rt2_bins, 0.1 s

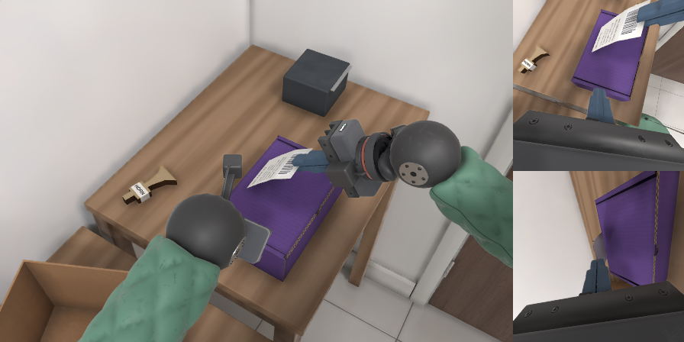R 603 -182 171, 78 23 -58, -55 -16 -82, 0. L 593 -41 134, 33 -49 -80, -90 -41 -12, 0. Base. Camera 264 224 764, 48 -44 -76, -66 -75 1

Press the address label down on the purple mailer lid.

0 128 128 128 128 128 128 255 128 128 128 128 128 128 255 128 128 128
